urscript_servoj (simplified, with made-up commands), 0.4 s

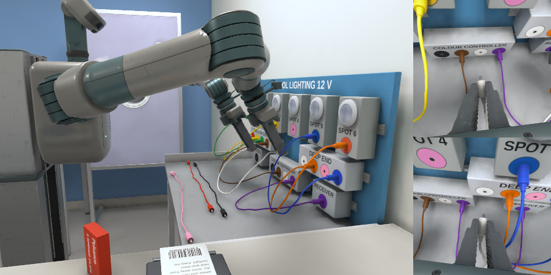R joints 108 38 -107 113 -108 68 -97, 682 -158 181, 50 6 -86, -2 -100 -8, 13. L joints 103 21 -102 112 -113 71 -79, 641 -7 161, 50 -14 -86, 1 -99 17, 14. Torso joints 645. Base. Camera 259 -982 388, 21 96 -18, 98 -21 0
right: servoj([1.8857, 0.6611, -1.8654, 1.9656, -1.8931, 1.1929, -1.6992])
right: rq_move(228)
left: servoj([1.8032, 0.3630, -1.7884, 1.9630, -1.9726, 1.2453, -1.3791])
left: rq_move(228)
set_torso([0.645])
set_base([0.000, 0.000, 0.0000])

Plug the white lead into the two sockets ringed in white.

right: servoj([1.8381, 0.6458, -1.8780, 1.9190, -1.9304, 1.1542, -1.7203])
right: rq_move(255)
left: servoj([1.6576, 0.2971, -1.8619, 1.7624, -2.0999, 1.1131, -1.4513])
left: rq_move(255)
set_base([0.000, 0.000, 0.0001])
